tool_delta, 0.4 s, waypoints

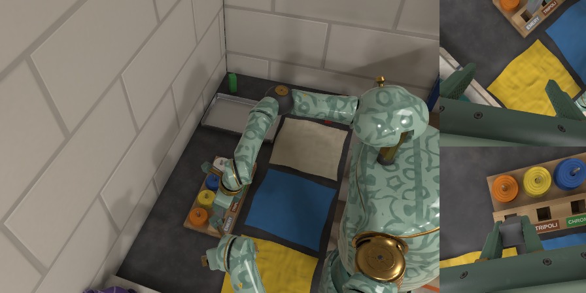R -59 1058 657, -30 95 12, 34 -1 94, 28. L -31 978 452, -11 90 42, 97 1 25, 110. Base. Camera 1987, -4 77 64, 100 5 0

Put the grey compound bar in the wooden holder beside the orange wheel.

R493492519499501501496 L500500501 B501500500
